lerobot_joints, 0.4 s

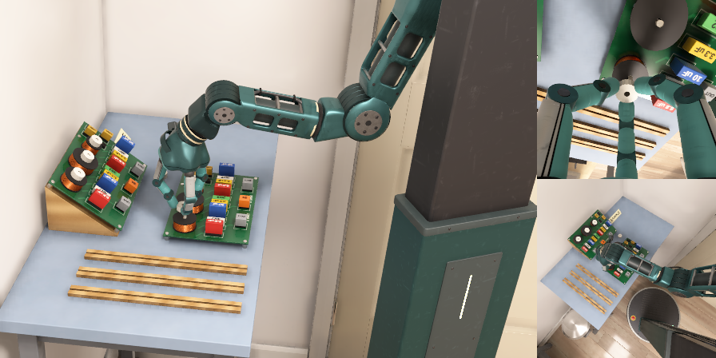R joints -78 13 89 -14 -64 -158, 193 428 72, 0 1 -100, -52 -85 -1, 19, tips 0 -17 152, 16 9 151, -15 9 152. Torso joints 822. Base. Camera -1089 795 949, 79 -33 -52, -35 -93 7
{"j1.pos": -78.2, "j2.pos": 13.1, "j3.pos": 88.9, "j4.pos": -13.7, "j5.pos": -64.0, "j6.pos": -158.5, "grip.pos": 13, "thumb_x.pos": 0.0, "thumb_y.pos": -17.4, "thumb_z.pos": 151.7, "index_x.pos": 15.9, "index_y.pos": 9.2, "index_z.pos": 151.5, "middle_x.pos": -15.3, "middle_y.pos": 8.8, "middle_z.pos": 151.7, "t1.pos": 822.4, "forward.pos": 0.0, "left.pos": 0.0, "turn_left.pos": 0.0}

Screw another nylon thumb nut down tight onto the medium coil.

{"j1.pos": -78.1, "j2.pos": 12.4, "j3.pos": 88.5, "j4.pos": -14.5, "j5.pos": -63.7, "j6.pos": -157.7, "grip.pos": 3, "thumb_x.pos": 0.0, "thumb_y.pos": -5.7, "thumb_z.pos": 146.3, "index_x.pos": 0.8, "index_y.pos": 0.7, "index_z.pos": 143.3, "middle_x.pos": -0.2, "middle_y.pos": 0.3, "middle_z.pos": 143.3, "t1.pos": 822.4, "forward.pos": 0.0, "left.pos": 0.0, "turn_left.pos": 0.0}
